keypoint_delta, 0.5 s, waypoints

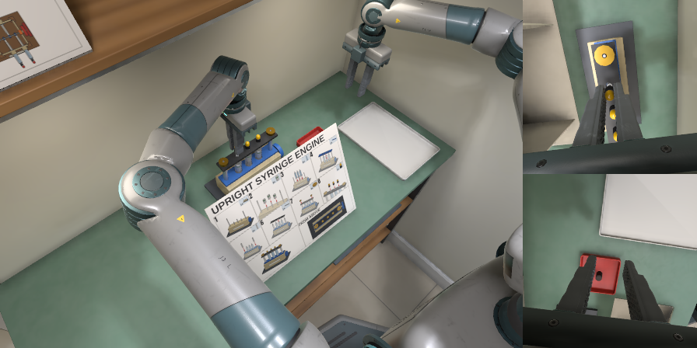R 287 758 830, 0 100 0, 64 0 -77, 38. L -71 786 620, 0 100 0, -65 0 76, 12. Base. Camera 977, 0 83 56, 100 0 0

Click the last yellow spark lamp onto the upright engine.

R499500499501499501502499501 L500518500508500491492500509 B500500500
